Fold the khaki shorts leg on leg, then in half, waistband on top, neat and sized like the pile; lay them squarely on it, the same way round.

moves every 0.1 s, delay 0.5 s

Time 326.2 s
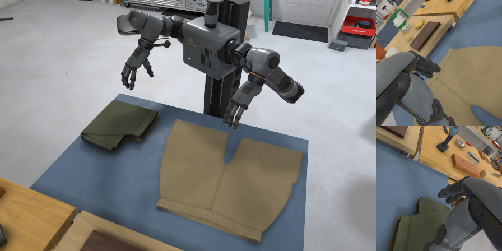C544 R452653474501600500431500428096t517487622i529606624m506607625r482607621e425632564 L550661429500600500569500572096t517513622i529394623m506393625r482393621e621674483

hold
B500500503
B500500511
B500500522
L502500500 B500500534
R502500499 B500500544
B500500554
B500500561
R501499500 B500500567
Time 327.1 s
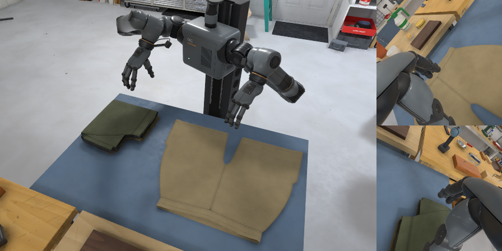C544 R456653470501600500434501425096t517487622i529606624m506607625r482607621e425632561 L556661429500600500566500575096t517513622i529394623m506393625r482393621e624674485

L501500501 B500500572
B500500577
B500500580
B500500581
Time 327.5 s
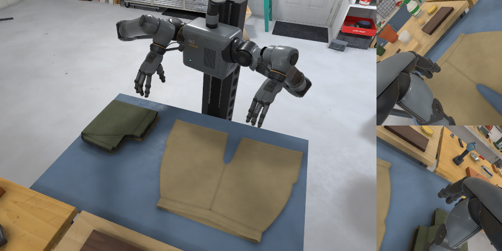C544 R472653459501600500445501417096t517487622i529606624m506607625r482607621e429632544 L577661433500600500555500584096t517513622i529394623m506393625r482393621e638674499

B500500580
L500499500 B500500578
B500500574
B500500569
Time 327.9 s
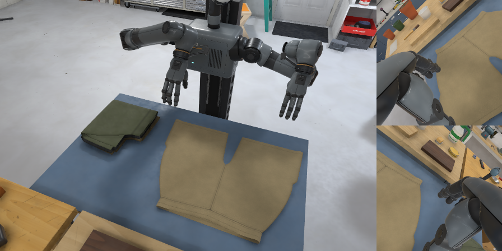C544 R505653446500600500468501405096t517487622i529606624m506607625r482607621e440632520 L613661447500600500532500595096t517513622i529394623m506393625r482393621e653674523

B500500562
B500500554
B500500545
B500500536
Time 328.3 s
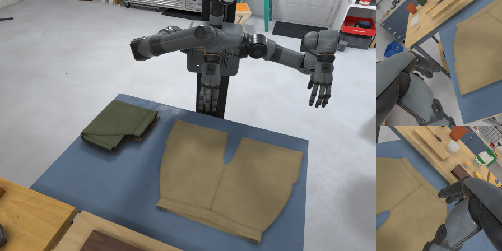C544 R537653442500600500490501400096t517487622i529606624m506607625r482607621e457632498 L642661468499600500509500600096t517513622i529394623m506393625r482393621e663674551

R498500500 L498500499 B500500525
B500500514
R498500499 L498499499
hold
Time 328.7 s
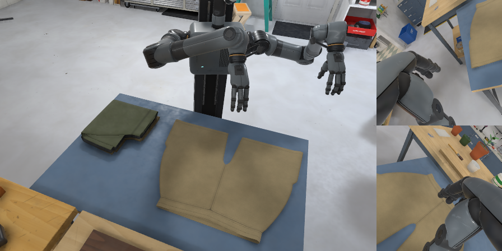C544 R557653443500600500504500400096t517487622i529606624m506607625r482607621e472632485 L657661483499600500495500600096t517513622i529394623m506393625r482393621e666674572

hold
hold
R500500501
L500500500
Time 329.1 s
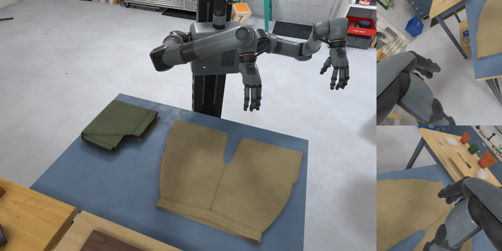C544 R563653444500600500510500400096t517487622i529606624m506607625r482607621e477632482 L661661489500600500490500599096t517513622i529394623m506393625r482393621e667674579

hold
hold
hold
hold
B506500508
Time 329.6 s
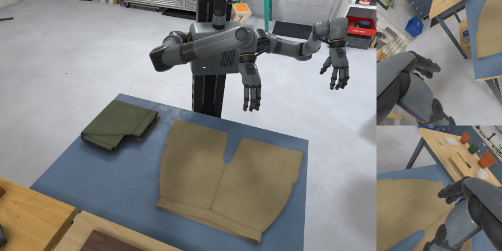C544 R563653444500600500509500400096t517487622i529606624m506607625r482607621e476632482 L661661489500600500490500600096t517513622i529394623m506393625r482393621e667674578

B517500523
R501501498 L501501499 B531501542
R503503496 B541502556
B546503562
R503501499 L502501500 B546503560
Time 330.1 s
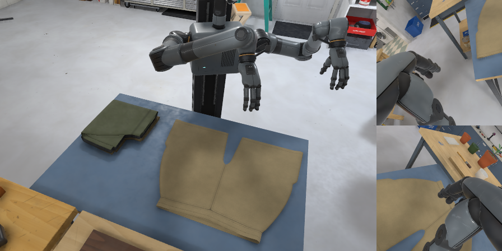C544 R563653444500600500510500400096t517487622i529606624m506607625r482607621e477632481 L661660489500600500490500599096t517513622i529394623m506393625r482393621e667674578

B541502552
B531501539
R497498502 L498499501 B517501521
L498498501
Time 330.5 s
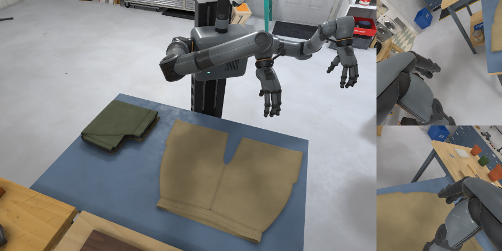C544 R587653432500600501525501403096t517487622i529606624m506607625r482607621e496632457 L677661492500600500475500597096t517513622i529394623m506393625r482393621e668674582

R496497503 L497497502
L497498501
hold
hold
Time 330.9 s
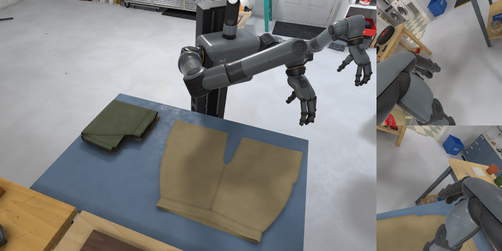C544 R608654425500600501537501407096t517487622i529606623m506607625r482607621e514632439 L689661496499600500463500593096t517513622i529394623m506393625r482393621e669674584

R501501499
hold
hold
hold
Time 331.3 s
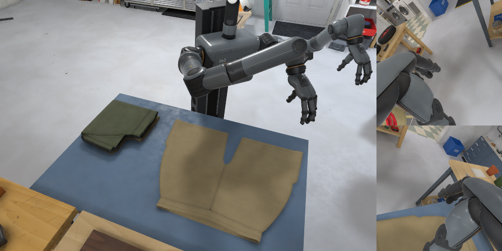C544 R606653426500600501536500407096t517487622i529606623m506607625r482607621e513632439 L688661496500600500463500593096t517513622i529394623m506393625r482393621e669674583

hold
hold
R502501502501499499500
R504503506503498497500
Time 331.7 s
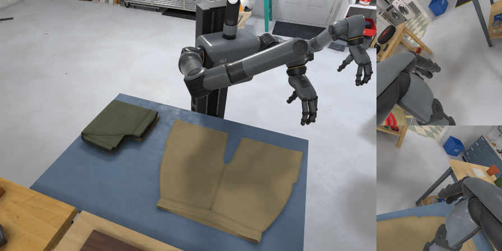C544 R606653426500600500536500407096t517487622i529606623m506607625r482607621e513632439 L688661496500600500463500593096t517513622i529394623m506393625r482393621e669674583

R508505509506498495500e499500500
R512506513509497494500e498500500
R514507517511496492500e498503499
R517507522514495489500e496506498
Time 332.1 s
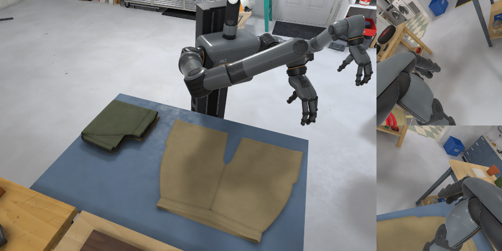C544 R607653426501600502537501407096t517487622i529606623m506607625r482607621e513632439 L688661496500600500463500593096t517513622i529394623m506393625r482393621e669674584

R519505526517496487500e497504499
R520503530521497485500e497504499
R522498532524498484500e495508498
R523493533528500482500e495508498
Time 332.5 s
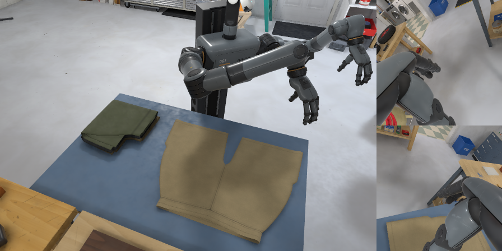C544 R612656432509599513542508409096t517487622i529606623m506607625r482607621e513633439 L689661496500600500463500593096t517513622i529394623m506393625r482393621e669674584

R523486531532502481500e494509498
R523478526535505480500e493510498
R522471518538508480500e492511498
R521466508542512480500e492511498
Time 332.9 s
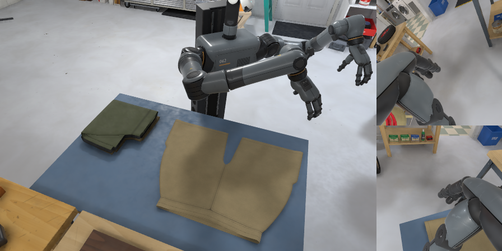C544 R622656445528587542549524416096t517487622i529606623m506607625r482607621e511635438 L689661496500600500463500593096t517513622i529394623m506393625r482393621e669674584

R520461493545516480500e491511498
R517461476547519482500e493510499
R514466457549522483500e492512499
R510475439551526485500e492512499
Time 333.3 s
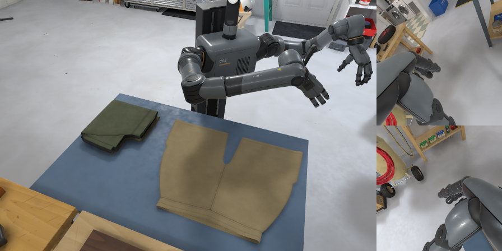C544 R634644458555538575555551434096t517487622i529606623m506607625r482607621e509639437 L688661496500600500463500593096t517513622i529394623m506393625r482393621e669674584

R503488423552530487500e491513499
R495505411552533489500e491512499 Le500499500
R486525403552536491500
R475545400552538494500
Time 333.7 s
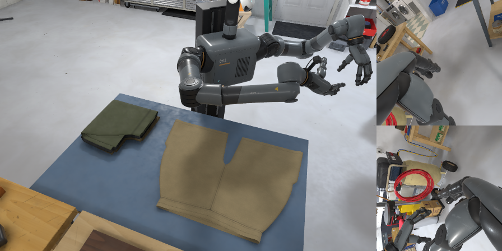C544 R641628448574478563556571458096t517487622i529606623m506607625r482607621e506643437 L688661496500600500463500593096t517513622i529394623m506393625r482393621e669674583

R463562403551540496500e492511500
R451573411550541497500e491511501
R442581423550542497500e494511501
R433580435550543494500e495507500
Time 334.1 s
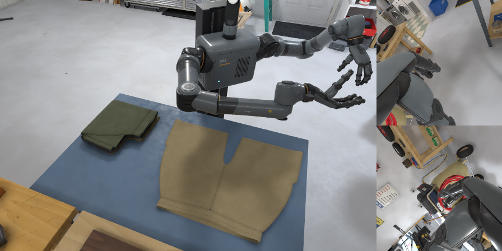C544 R640627409581442491558581491096t517487622i529606623m506607625r482607621e503648437 L688661496500600500463500593096t517513622i529394623m506393625r482393621e669674584

R429572448549544489500
R428561458548546484500
R432547468547547478500
R441535476544546473500
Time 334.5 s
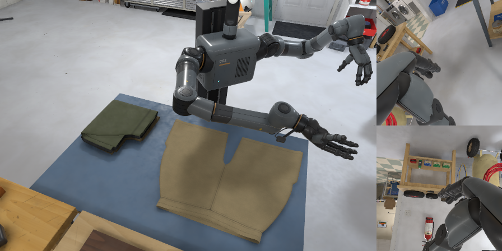C544 R615663365541482411567572516096t517487622i529606623m506607625r482607621e499653437 L688661496500600500463500593096t517513622i529394623m506393625r482393621e669674584

R452523483538543471500
R462515488533539471500
R470511492529535473500
R476507494525531476500
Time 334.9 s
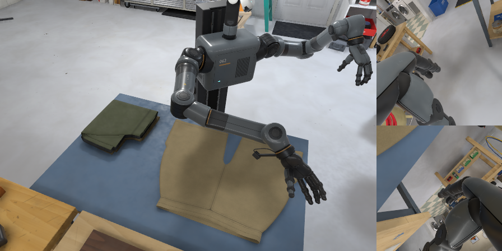C544 R587687349488538408589545507096t517487622i529606623m506607625r482607621e498657437 L688661496500600500463500593096t517513622i529394623m506393625r482393621e669674584

R481505496522527478500
R485504498519523481500
R488503499516518485500
R491503499513514488500
